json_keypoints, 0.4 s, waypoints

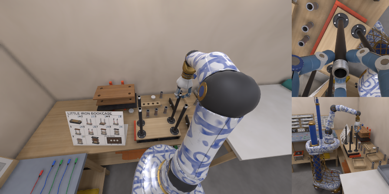R 453 -127 1153, 0 0 -100, -100 1 0, 20, tips 0 -18 145, 16 9 145, -16 9 146. Base. Head -6 46. Camera 20 143 1608, 69 -7 -72, -10 -100 0
{"arm": {"points": [452.8, -127.6, 1273.4, 473.2, -127.3, 1153.5, 433.5, -127.0, 1153.3], "thumb": [0.0, -17.6, 144.9], "index": [15.6, 9.1, 145.4], "middle": [-15.6, 8.8, 145.7]}, "base": [0.0, 0.0, 0.000], "head": [-0.100, 0.798]}

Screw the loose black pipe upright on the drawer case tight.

{"arm": {"points": [453.1, -127.8, 1273.3, 476.2, -112.6, 1153.4, 430.4, -141.6, 1153.2], "thumb": [0.0, -25.1, 146.3], "index": [21.9, 12.5, 146.0], "middle": [-21.9, 13.0, 146.3]}, "base": [0.2, 0.1, 0.000]}
